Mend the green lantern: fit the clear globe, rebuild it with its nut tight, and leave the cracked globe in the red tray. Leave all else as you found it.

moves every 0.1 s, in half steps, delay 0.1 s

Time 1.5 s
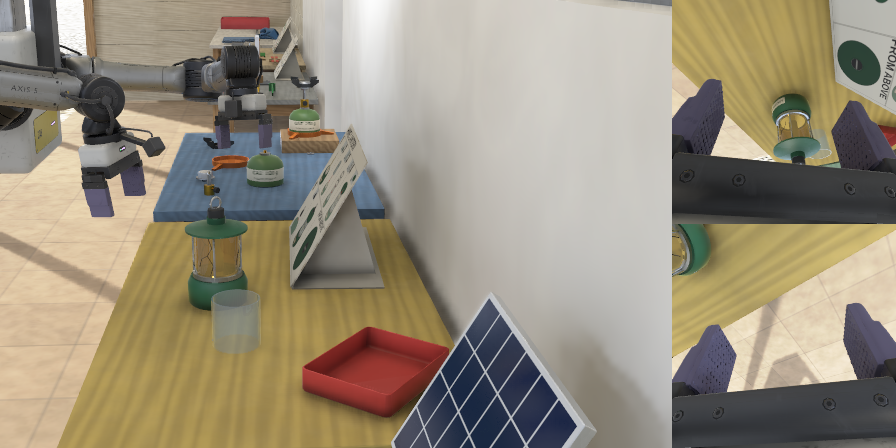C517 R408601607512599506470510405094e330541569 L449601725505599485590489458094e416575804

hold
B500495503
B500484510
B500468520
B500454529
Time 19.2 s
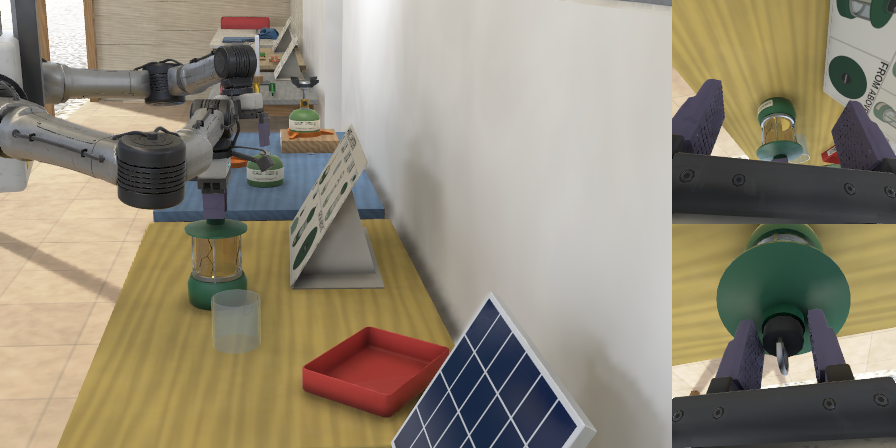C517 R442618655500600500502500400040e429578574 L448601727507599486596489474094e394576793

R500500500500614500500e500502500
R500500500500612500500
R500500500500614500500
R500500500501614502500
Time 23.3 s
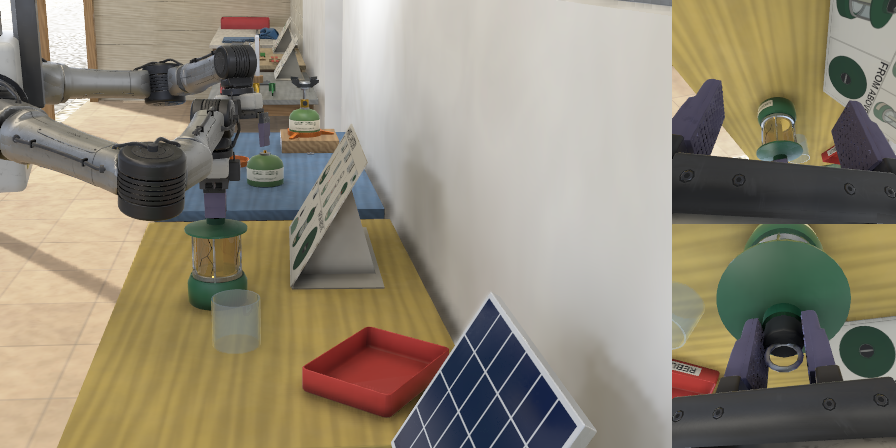C517 R442618655500600500482500598031e429581575 L448601727507599486596489474094e394576793

R499500498500386500500
R499500498500386500500
R499500498500386500500e501490502
R500500500500386500500
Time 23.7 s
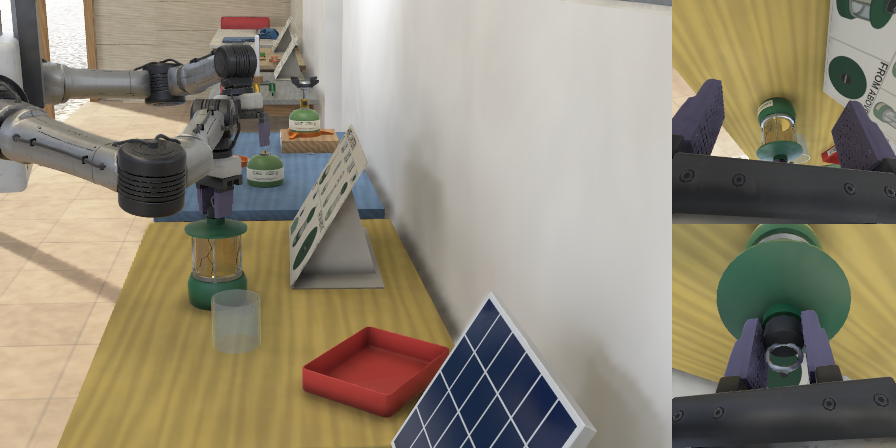C517 R442618655500600500415500553031e429581574 L448601727507599486596489474094e394576793

R499500498500386500500
R499500498500388500500
R499500498500388500500
R499500498500386500500
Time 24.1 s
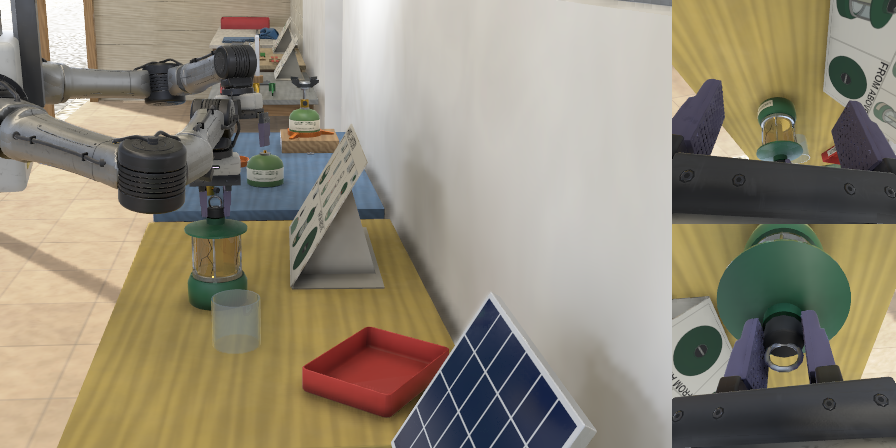C517 R442618655500600500403500474031e429579574 L448601727507599486596489474094e394576793

R500500500500386500500e501492497
R500500500500386500500
R500500500500386500500
R500500500500386500500
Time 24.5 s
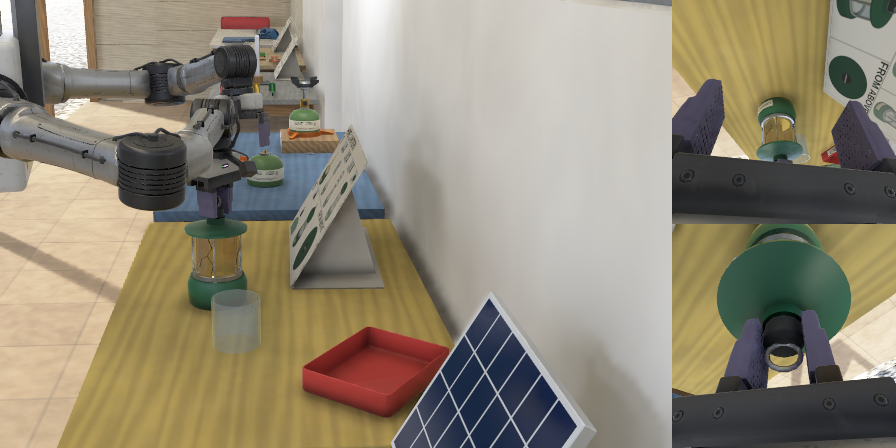C517 R442618655500600500453500412031e430578574 L448601727507599486596489474094e394576793

R500500500500386500500
R500500500500386500500e501488497
R500500500500386500500
R500500500500386500500
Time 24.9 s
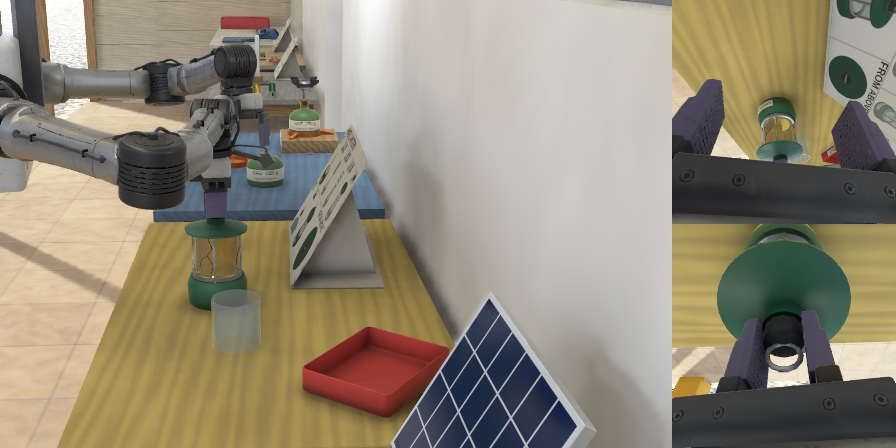C517 R442618655500600500533500405031e430577574 L448601727507599486596489474094e394576793

R500500500500386500500
R500500500500394500500
R500500500500432500500
R500500500500474500500
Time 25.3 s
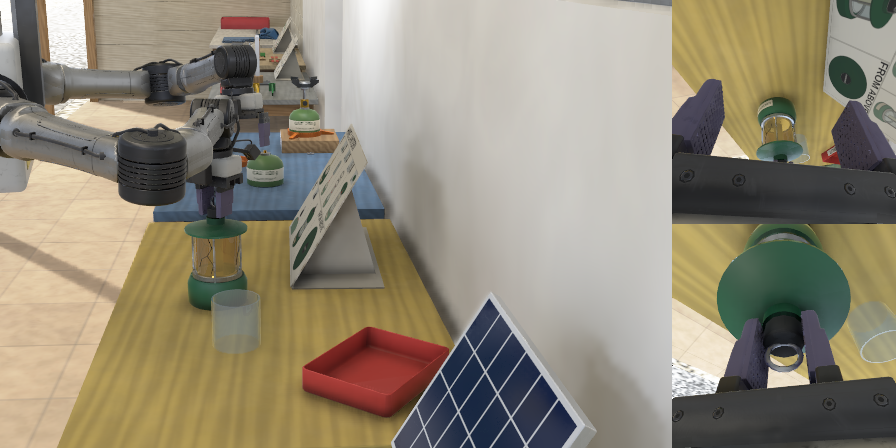C517 R442618655500600500591500458031e430576574 L448601727507599486596489474094e394576793

hold
hold
R500500500500500500510
hold
hold
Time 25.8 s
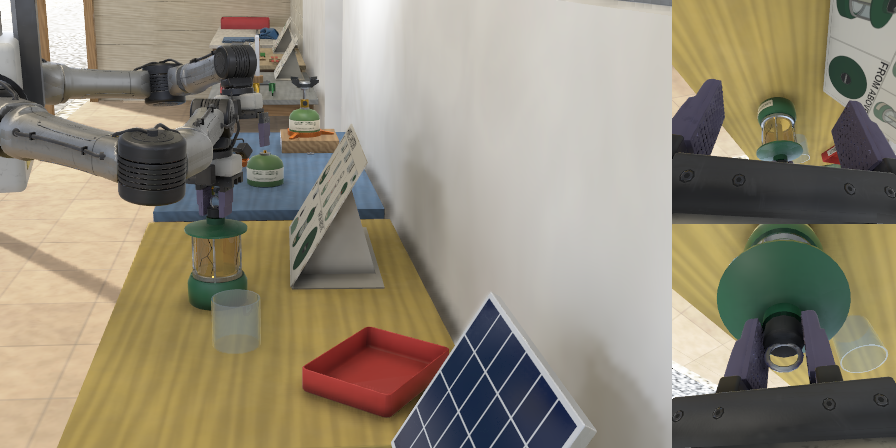C517 R442618655500600500595500469031e430576574 L448601727507599486596489474094e394576793

hold
hold
hold
R500500500500508500500
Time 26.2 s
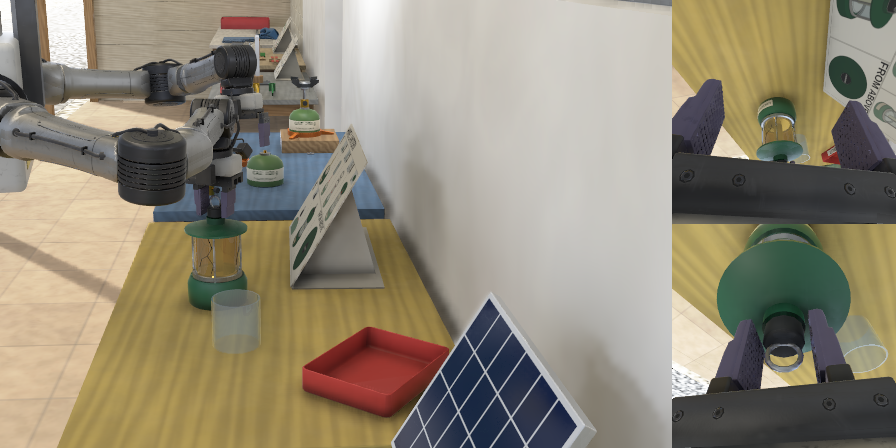C517 R442618655500600500595500469041e430576574 L448601727507599486596489474094e394576793

R500500500500546500500
R500500500500586500500
R500500500500608500500e500500500
R500500500500612500500
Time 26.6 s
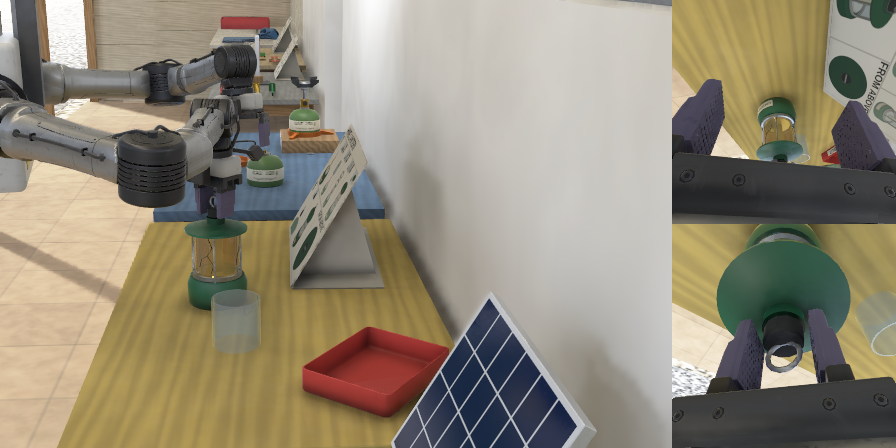C517 R442618655500600500575500433041e430577574 L448601727507599486596489474094e394576793

R500500500500614500500
R500500500500614500500
R500500500500614500500e500500500
R500500500500614500500
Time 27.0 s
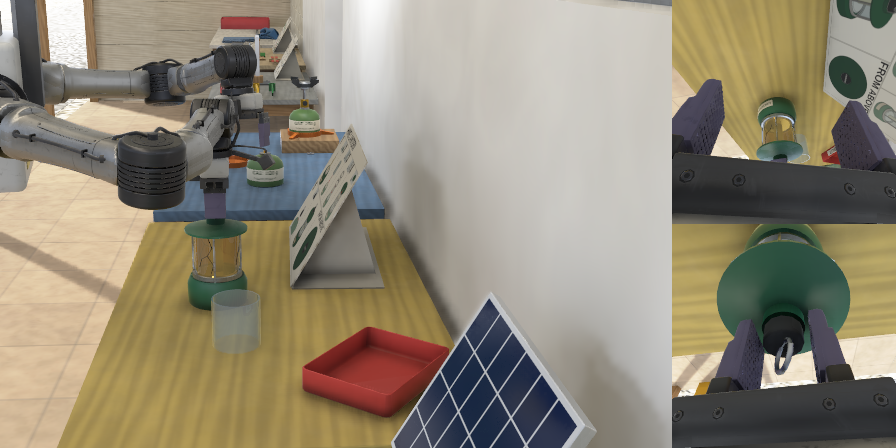C517 R442618655500600500502500400041e429578574 L448601727507599486596489474094e394576793

R500500500500614500500
R500500500500612500500
R500500500500612500500
R500500500500614500500e500502500
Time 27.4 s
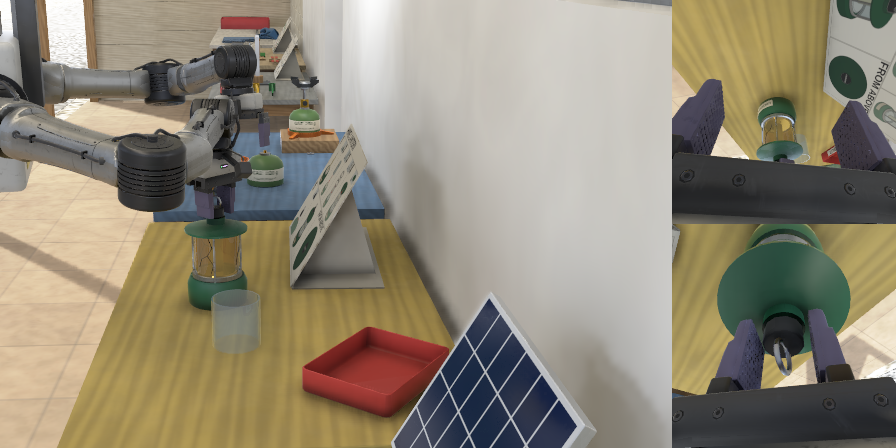C517 R442618655500600500435500424041e429579574 L448601727507599486596489474094e394576793

R500500500500614500500
R500500500500614500500
R498500501500614500500
R498500501500614500500e501498502
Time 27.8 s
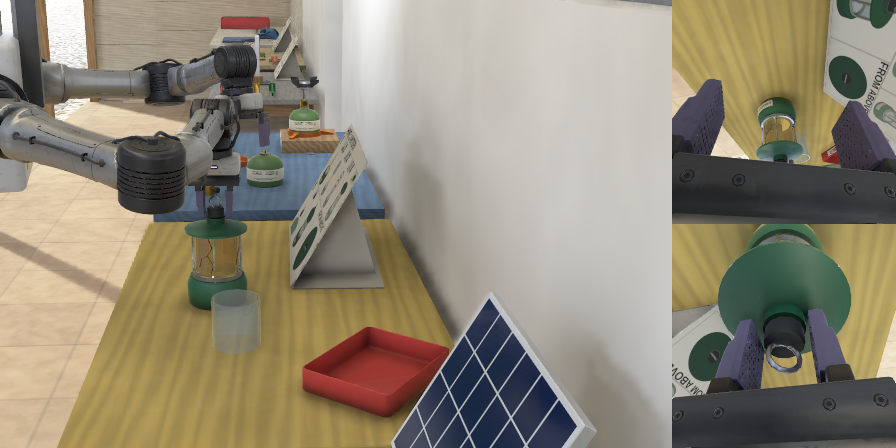C517 R442618655500600500400500506041e429580574 L448601727507599486596489474094e394576793

R500500500500612500500
R502500499500612500500
R500500500501614502500
R500500500501614502500
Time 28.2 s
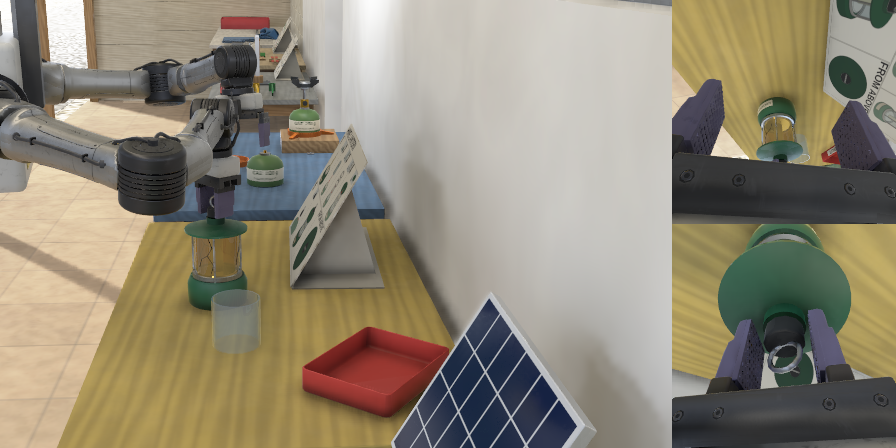C517 R442618655500600500436500577041e429580574 L448601727507599486596489474094e394576793

R500500500500614500500
R500500500500614500500
R500500500500614500500e500500500
R500500500500614500500
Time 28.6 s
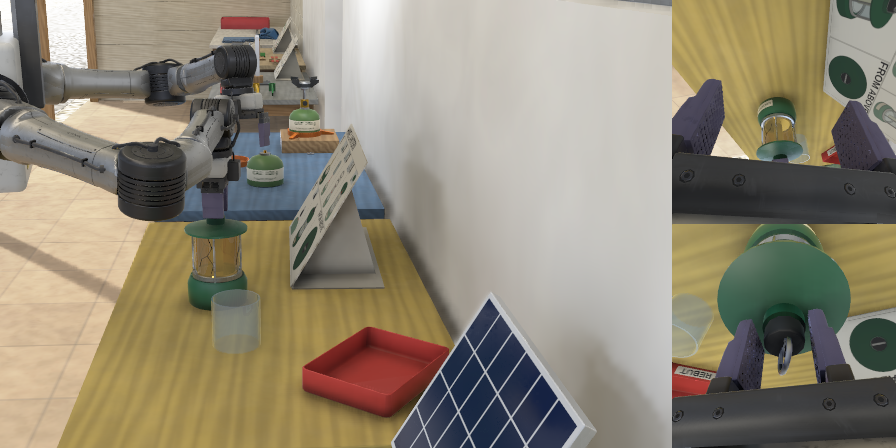C517 R442618655500600500513500599041e429582575 L448601727507599486596489474094e394576793

R500500500500614500500
R500500500500612500500
R500500500500612500500
R500500500500606500500
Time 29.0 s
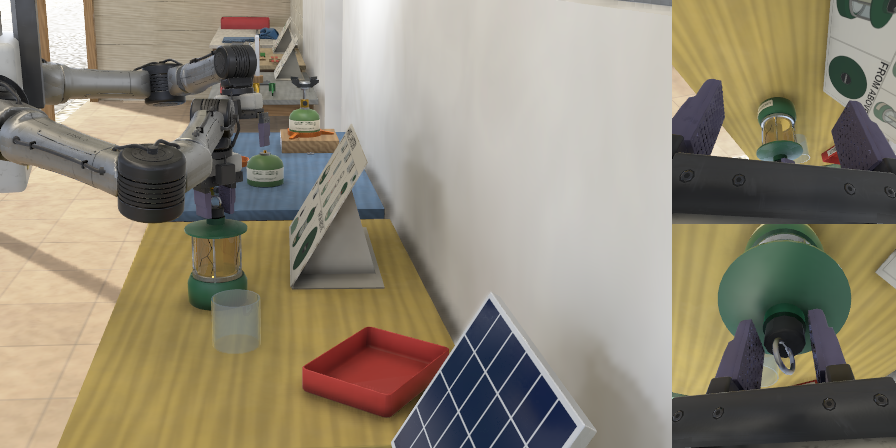C517 R442618655500600500581500558041e429583575 L448601727507599486596489474094e394576793

R500500500500568500500
R500500500500526500500
hold
hold
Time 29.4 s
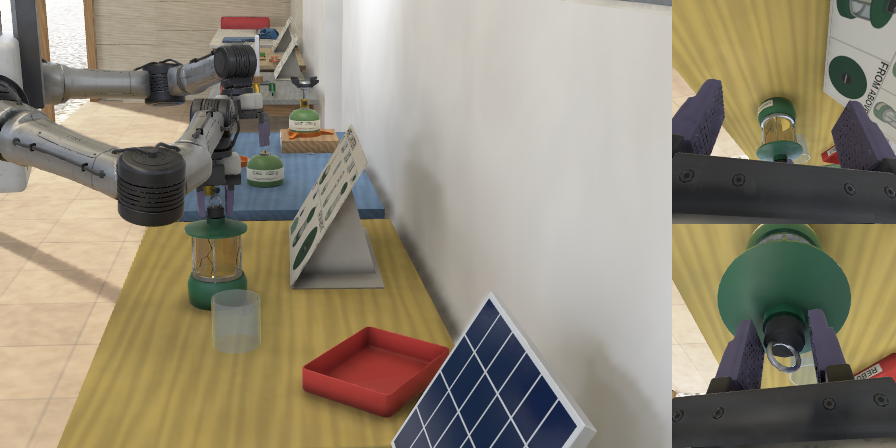C517 R442618655500600500598500521041e429584575 L448601727507599486596489474094e394576793

R500500500500500500476
hold
hold
hold
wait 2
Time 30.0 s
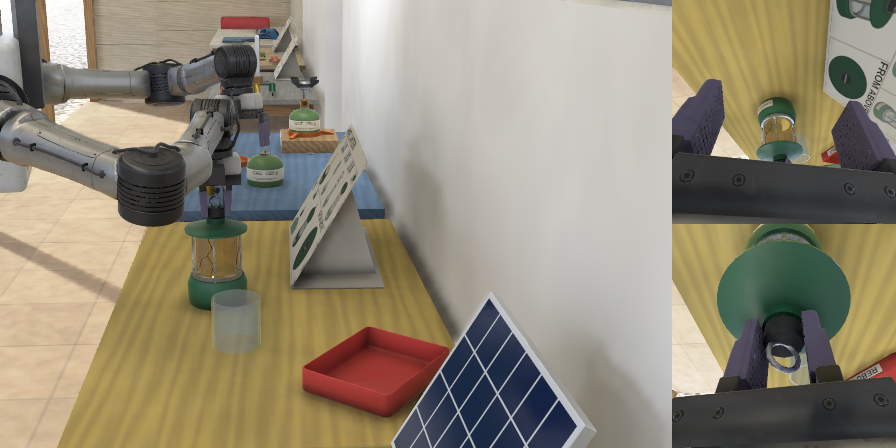C517 R442618655500600500598500521031e429584575 L448601727507599486596489474094e394576793

R500500500500492500500e501490497
R500500500500454500500
R500500500500414500500
R500500500500392500500
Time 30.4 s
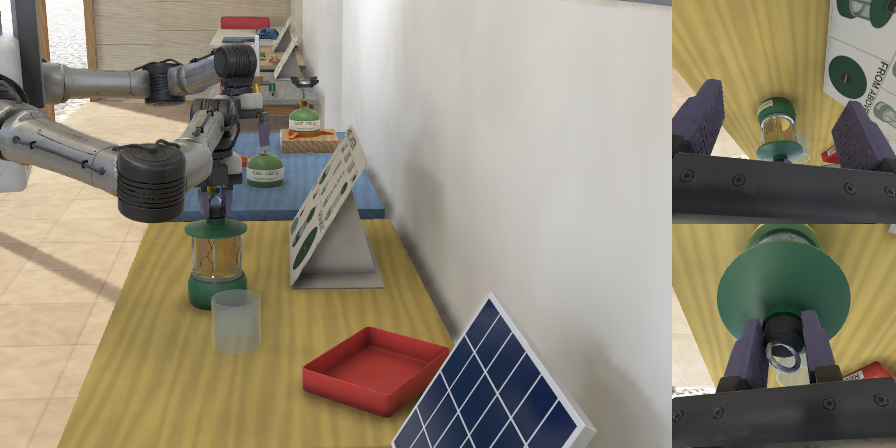C517 R442618655500600500591500542031e429583575 L448601727507599486596489474094e394576793

R500500500500386500500
R500500500500386500500
R500500500500388500500
R500500500500386500500e502488499
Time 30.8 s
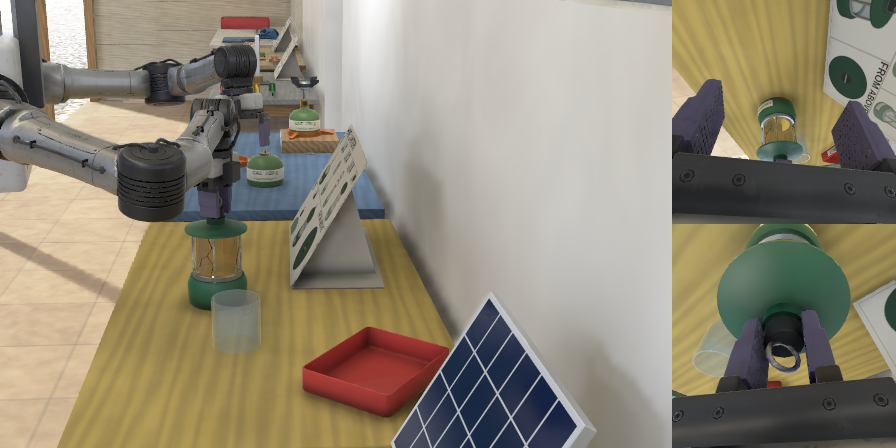C517 R442618655500600500533500595031e429582575 L448601727507599486596489474094e394576793

R500500500500386500500
R500500500500386500500
R500500500500386500500
R500500500500386500500
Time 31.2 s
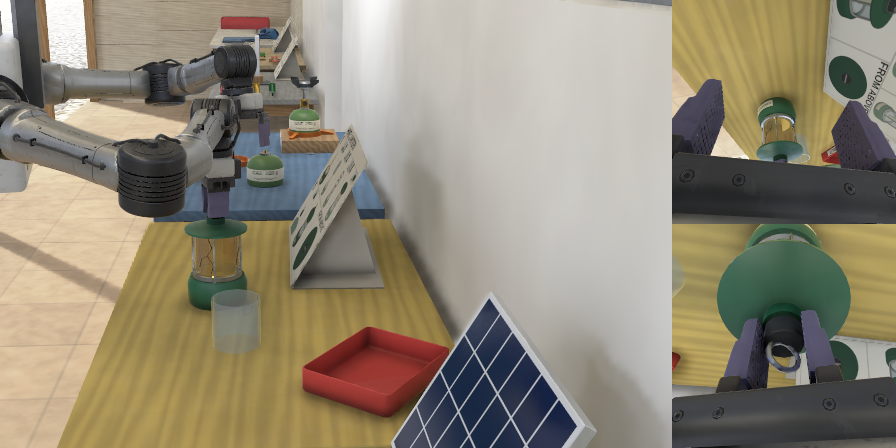C517 R442618655500600500453500588031e429581575 L448601727507599486596489474094e394576793

R500500500500386500500
R500500500500386500500e501490497
R500500500500386500500
R500500500500386500500
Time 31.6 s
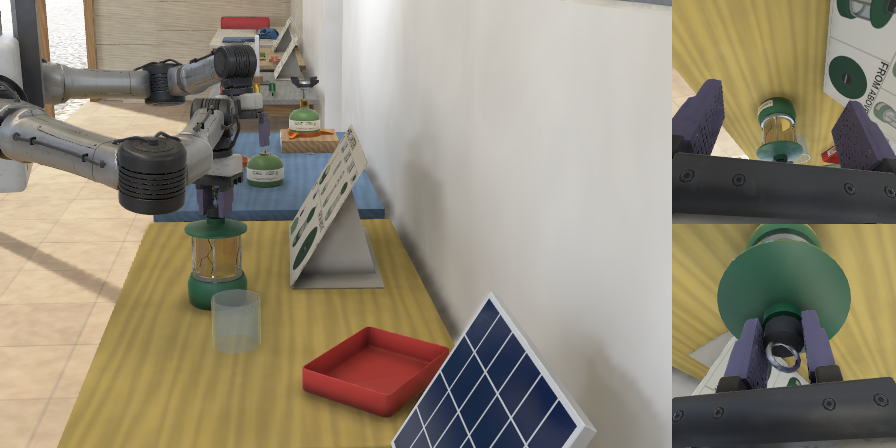C517 R442618655500600500403500525031e430580575 L448601727507599486596489474094e394576793

R500500500500386500500
R500500500500386500500
R500500500500386500500
R500500500500386500500e500490496
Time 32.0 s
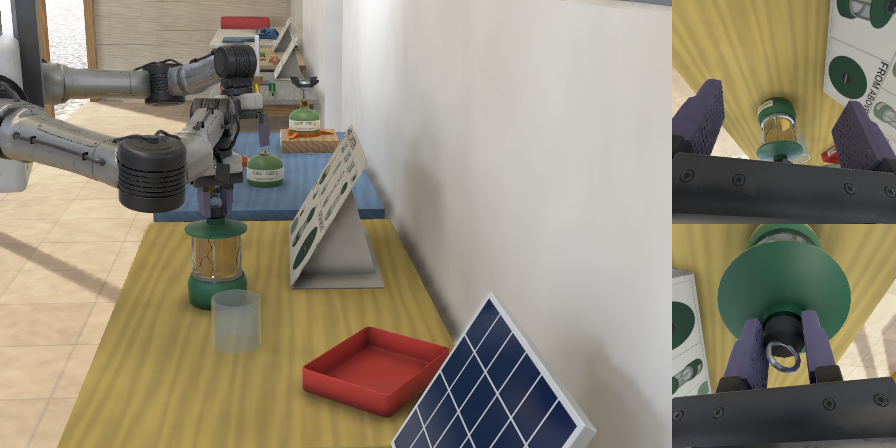C517 R442618655500600500416500446031e430579574 L448601727507599486596489474094e394576793

R500500500500386500500
R500500500500386500500
R500500500500386500500
R500500500500386500500
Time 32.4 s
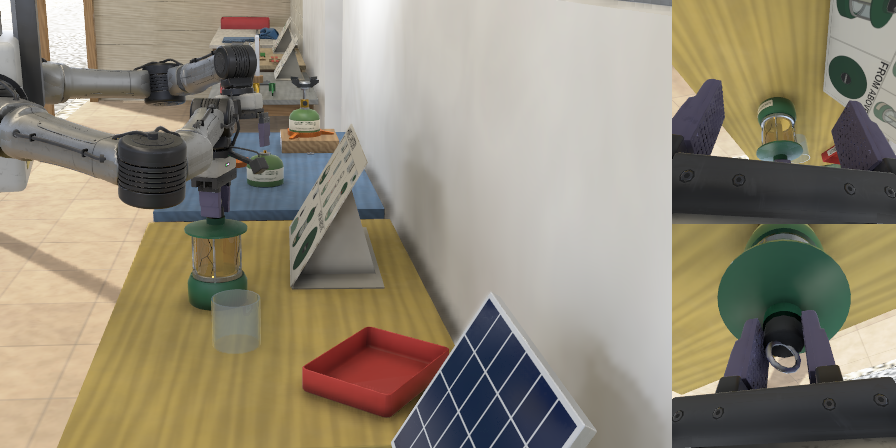C517 R442618655500600500482500402031e430578574 L448601727507599486596489474094e394576793

R500500500500386500500
R500500500500386500500
R500500500500388500500e501488497
R500500500500388500500
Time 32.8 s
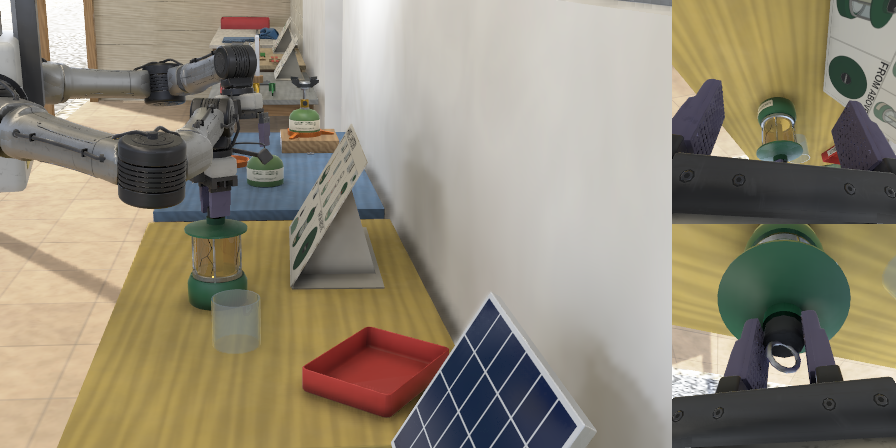C517 R442618655500600500560500420031e430578574 L448601727507599486596489474094e394576793

R500500500500394500500
R500500500500430500500
hold
hold
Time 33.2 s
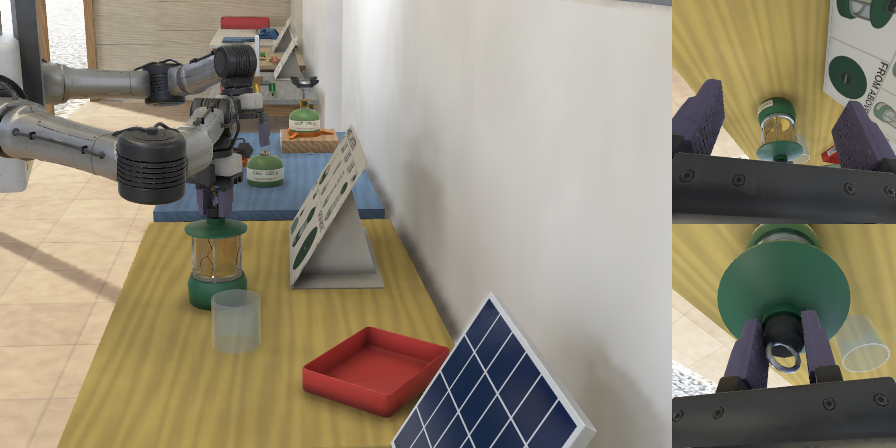C517 R442618655500600500595500469031e430576574 L448601727507599486596489474094e394576793

hold
R500500500500500500510
R500500500500500500509
hold
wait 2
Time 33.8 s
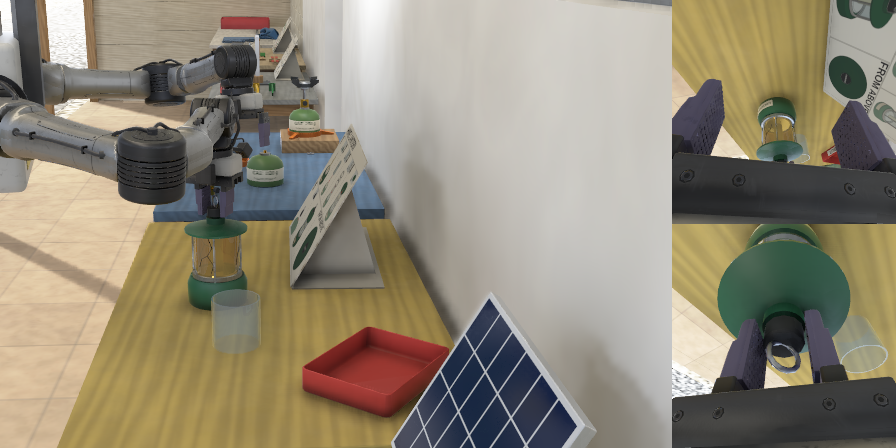C517 R442618655500600500595500469039e430576574 L448601727507599486596489474094e394576793

hold
R500500500500524500500
R500500500500568500500
R500500500500602500500
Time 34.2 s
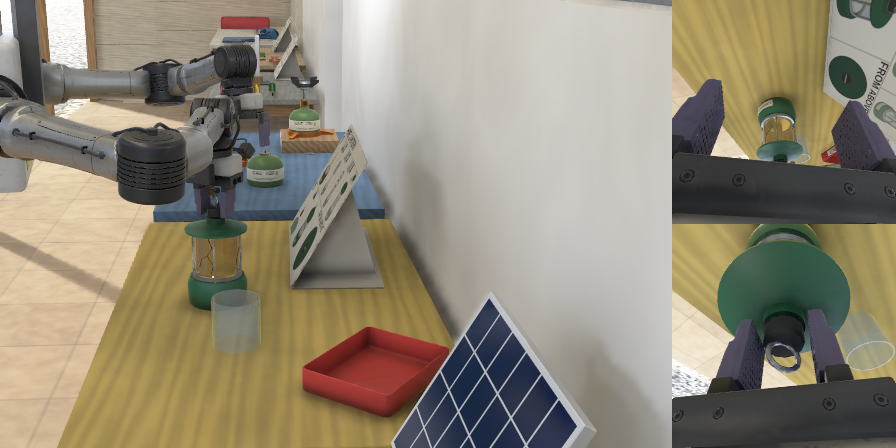C517 R442618655500600500590500457040e430576574 L448601727507599486596489474094e394576793

R500500500500612500500
R500500500500614500500e500500500
R500500500500614500500
R500500500500612500500
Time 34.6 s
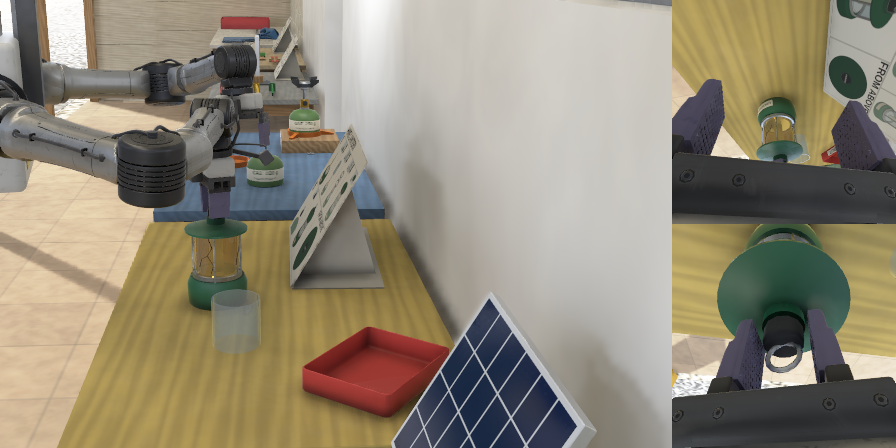C517 R442618655500600500541500409040e430577574 L448601727507599486596489474094e394576793

R500500500500612500500
R500500500500614500500
R500500500500614500500e500500500
R500500500500614500500
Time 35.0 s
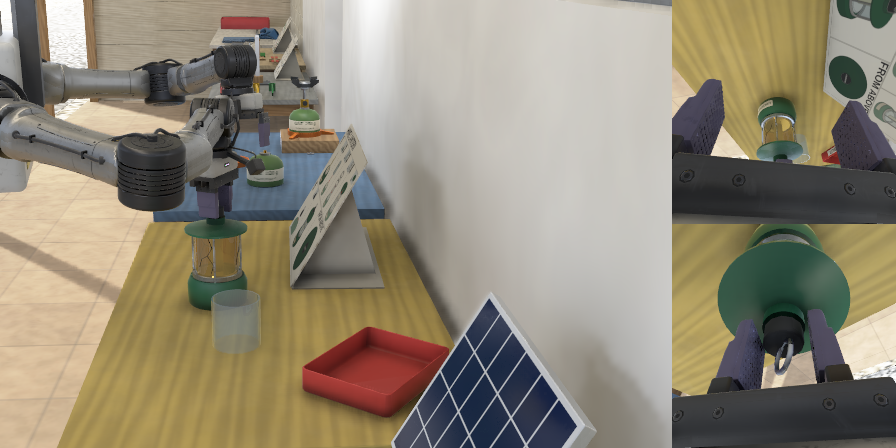C517 R442618655500600500453500412040e429578574 L448601727507599486596489474094e394576793

R500498500500614500500
R498500501501614502500
R498500501501614502500
R500500500498612501500e502498503
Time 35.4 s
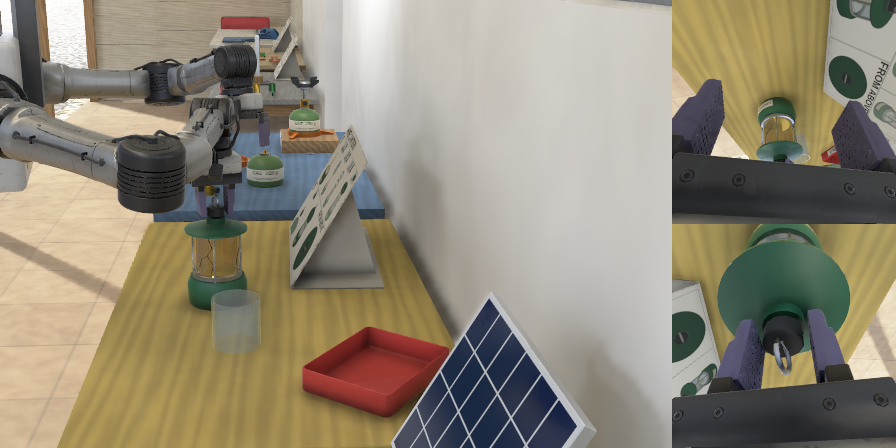C517 R442618655500600500403500476040e429579574 L448601727507599486596489474094e394576793

R502500499498612501500
R503500501500614500500
R500500500500614500500
R498500501500612500500
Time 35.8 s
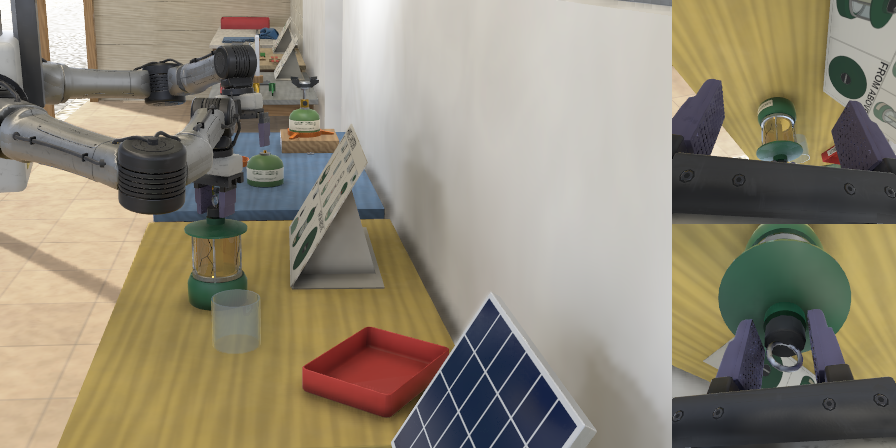C517 R442618655500600500416500554040e429580574 L448601727507599486596489474094e394576793

R500500500500614500500
R500500500500614500500e500500500
R500500500500612500500
R500500500500612500500
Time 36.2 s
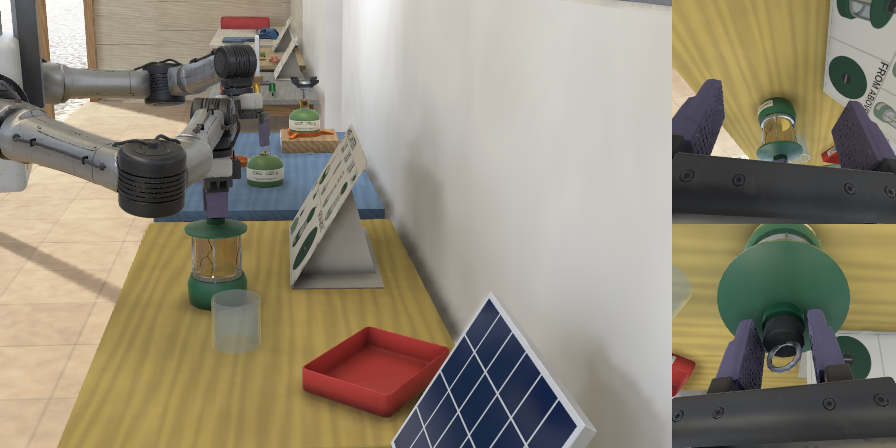C517 R442618655500600500482500598040e429581575 L448601727507599486596489474094e394576793

R500500500500614500500
R500500500500614500500
R500500500500614500500
R500500500500614500500e500500500
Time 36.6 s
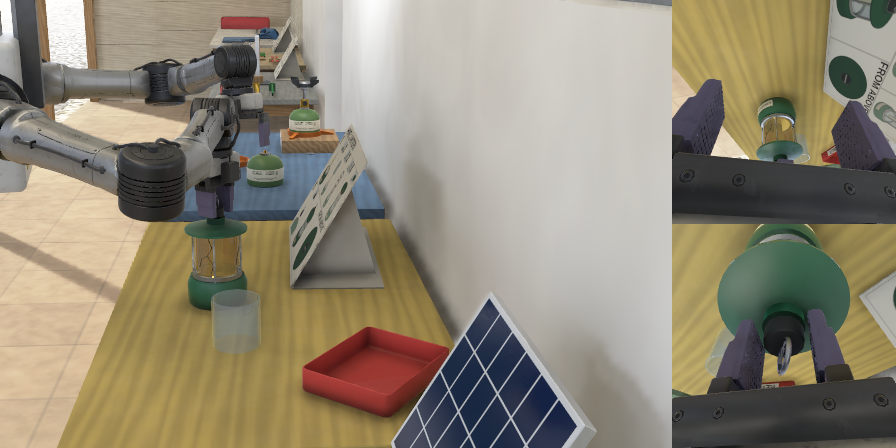C517 R442618655500600500560500580040e429582575 L448601727507599486596489474094e394576793

R500500500500612500500
R500500500500588500500
R500500500500546500500
hold
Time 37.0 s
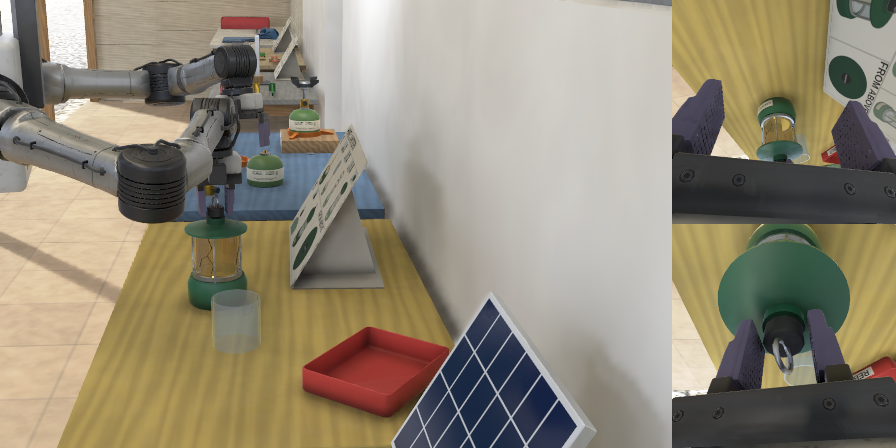C517 R442618655500600500597500522040e429583575 L448601727507599486596489474094e394576793

hold
hold
R500500500500498500477
hold
R500500500500500500500
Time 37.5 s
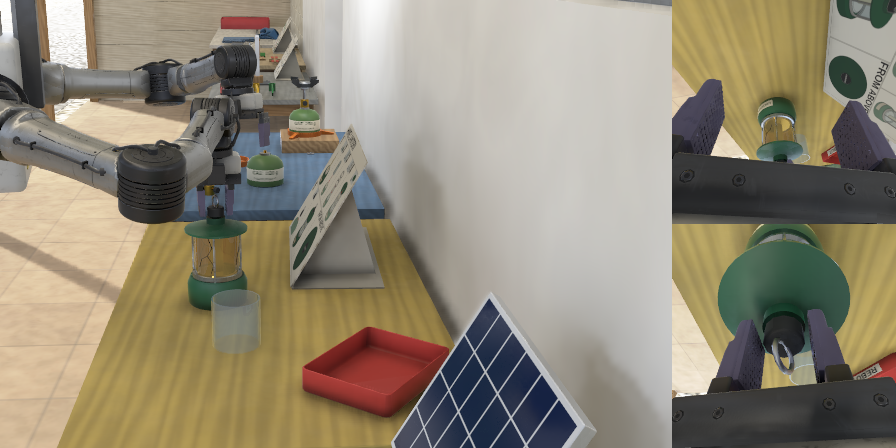C517 R442618655500600500598500521040e429583575 L448601727507599486596489474094e394576793

hold
hold
hold
R500500500500476500500
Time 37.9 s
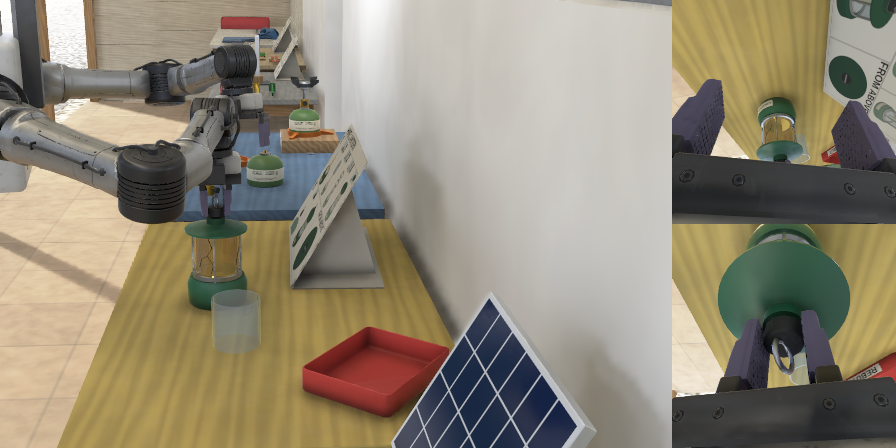C517 R442618655500600500598500521030e429583575 L448601727507599486596489474094e394576793

R500500500500432500500
R500500500500400500500
R500500500500388500500
R500500500500386500500e501490497
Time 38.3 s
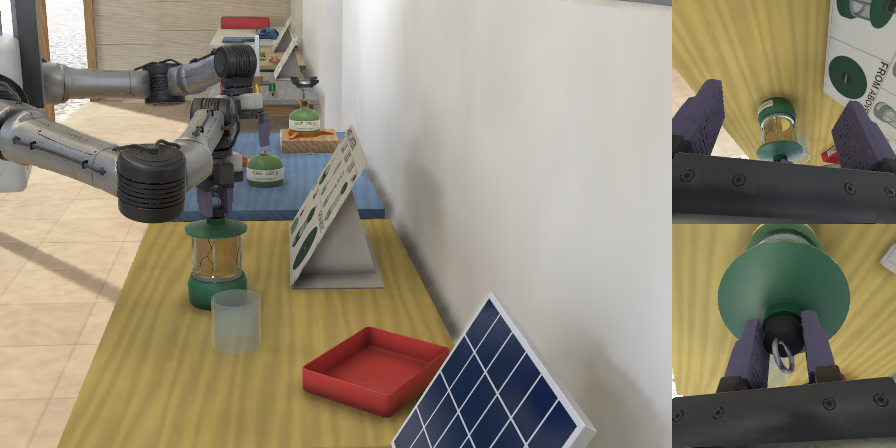C517 R442618655500600500575500566030e429583575 L448601727507599486596489474094e394576793

R500500500500386500500
R500500500500388500500
R500500500500386500500
R500500500500388500500
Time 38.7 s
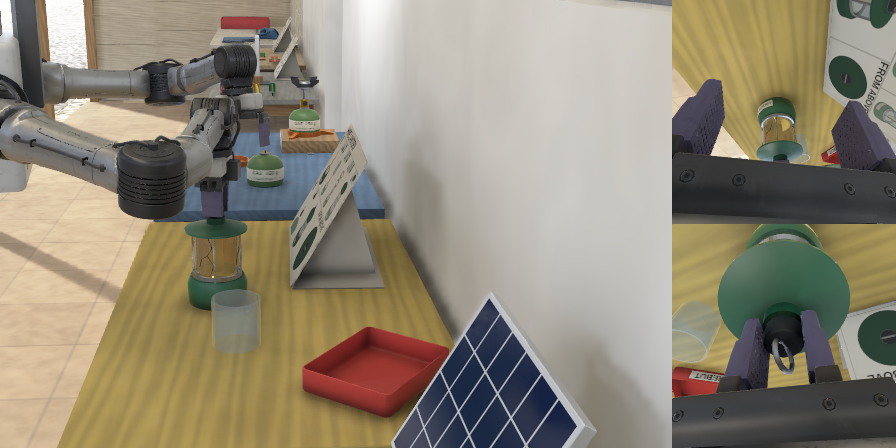C517 R442618655500600500503500600030e429581575 L448601727507599486596489474094e394576793

R500500500500386500500e501490497
R500500500500386500500
R500500500500386500500
R500500500500386500500
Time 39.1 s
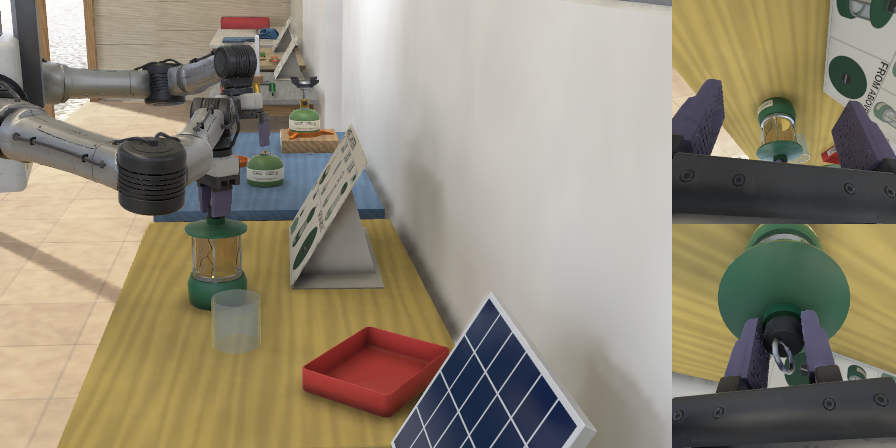C517 R442618655500600500428500570030e429580575 L448601727507599486596489474094e394576793

R500500500500388500500
R500500500500386500500
R500500500500386500500e501488497
R500500500500386500500
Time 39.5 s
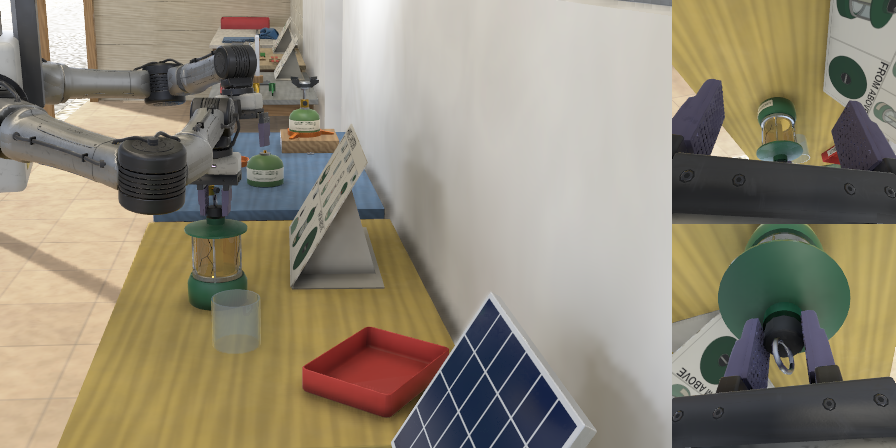C517 R442618655500600500400500495030e429580574 L448601727507599486596489474094e394576793

R500500500500388500500
R500500500500386500500
R500500500500386500500
R500500500500386500500
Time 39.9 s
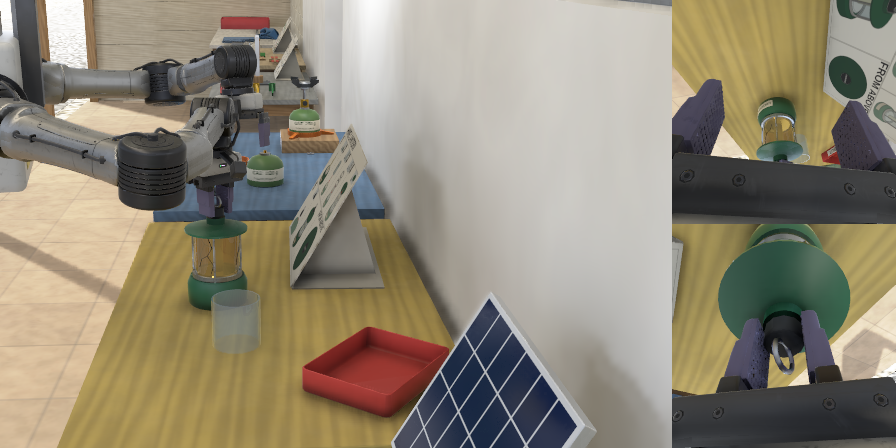C517 R442618655500600500435500424030e430578574 L448601727507599486596489474094e394576793

R500500500500386500500
R500500500500388500500e501492502
R500500500500388500500
R500500500500386500500
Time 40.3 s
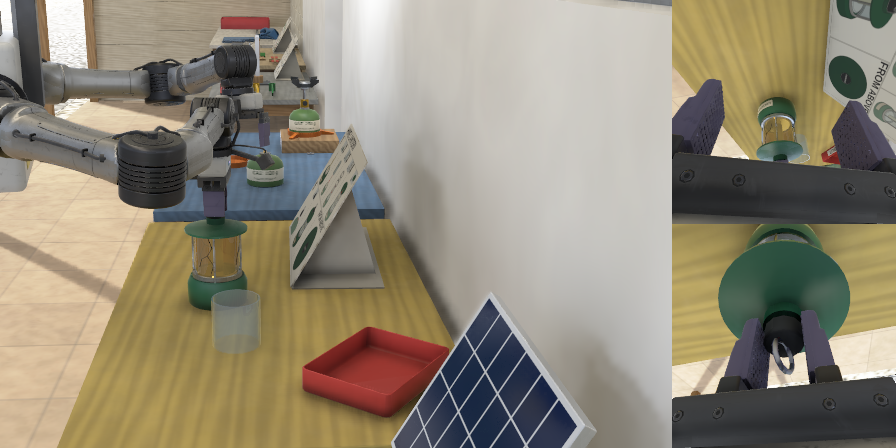C517 R442618655500600500511500401030e430577574 L448601727507599486596489474094e394576793

R500500500500386500500
R500498500500386500500
R500498500500388500500e501488497
R500498500500412500500
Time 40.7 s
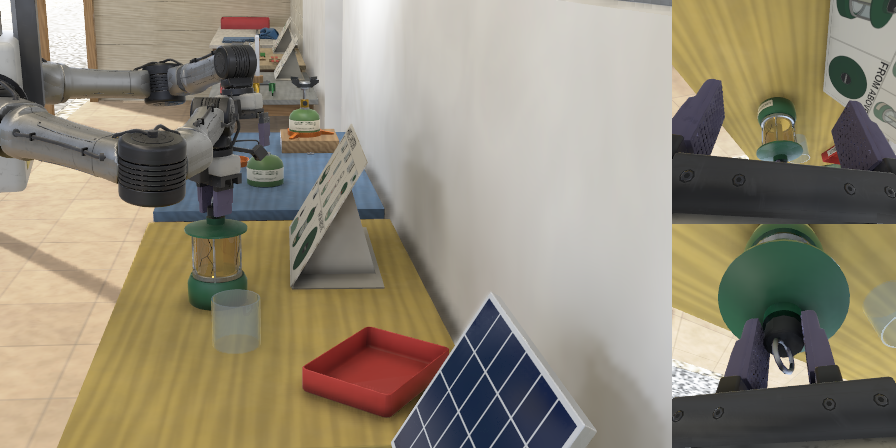C517 R442618655500600500581500441030e430577574 L448601727507599486596489474094e394576793

R500498500500454500500
hold
hold
R502474499500504500500
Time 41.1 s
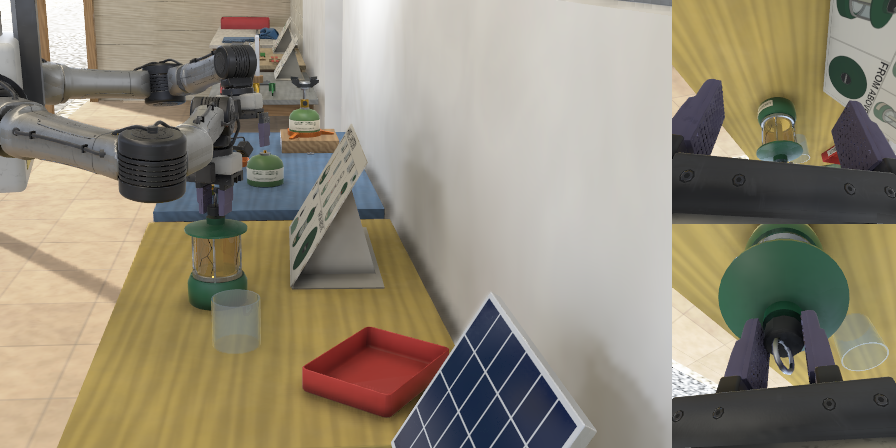C517 R442617655500600500595500468030e430575574 L448601727507599486596489474094e394576793

R508454498500508500500
R532458490500516500500
R557484482500524500500
R579516476500532500500
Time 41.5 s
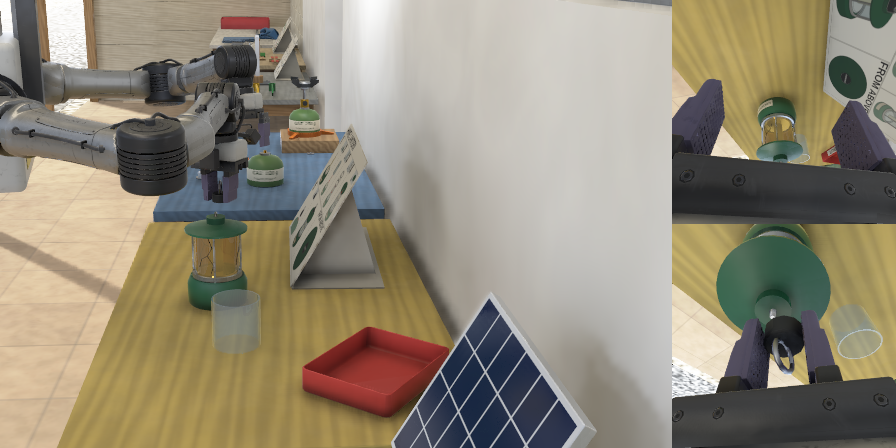C517 R446610653500600500592500460030e430572574 L448601727507599486596489474094e394576793

R590540471500536500500
R592556470500538500500
R592562470499538498500
R590566471499538498500
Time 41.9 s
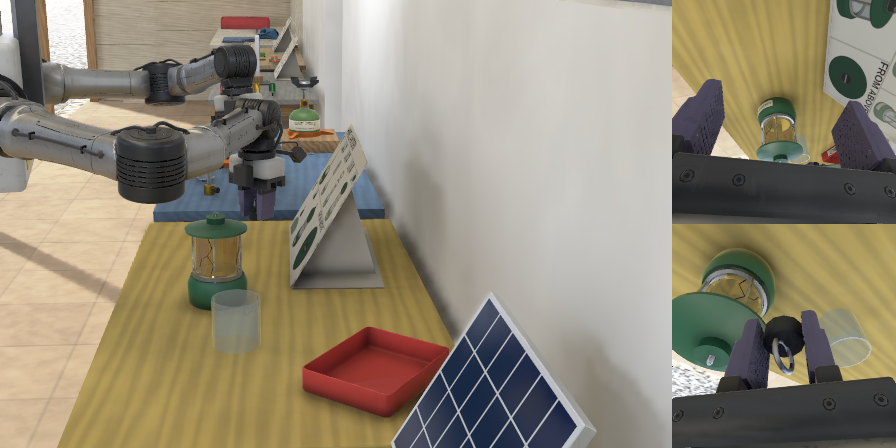C517 R464619648499600500578501438030e429575574 L448601727507599486596489474094e394576793

R588570472499540498500
R583576475499540498500
R575582478501538497500e509528527
R563592480501538497500
